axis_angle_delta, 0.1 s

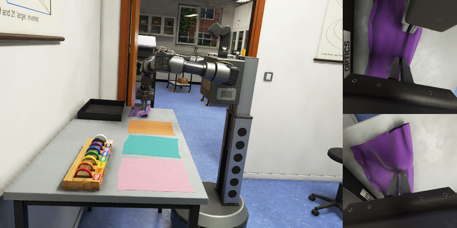R 525 -81 39, 1 22 -97, -100 5 0, 6. L 530 3 39, -1 -23 -97, -100 5 0, 6. Base. Camera 546 1766 464, -11 -96 -25, -99 9 9

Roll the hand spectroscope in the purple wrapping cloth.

right position: -0.2 -0.1 -0.2; rotation: -0.08 0.87 0.48 0.1; gripper: 0.8
left position: -0.1 0.1 -0.2; rotation: 0.97 -0.21 -0.09 0.1; gripper: 0.8
base: 0.0 0.0 0.0
